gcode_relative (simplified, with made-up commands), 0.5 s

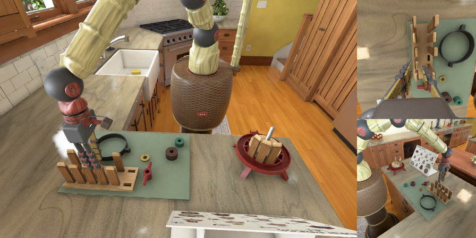R 637 -410 166, 0 0 -100, -100 4 0, 28. Base. Camera 1028 -127 653, -79 -1 -62, -2 100 1

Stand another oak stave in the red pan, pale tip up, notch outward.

G91 G1 X0.5 Y-1.8 Z-31.2 A0.0 B0.0 C0.5 S28.1
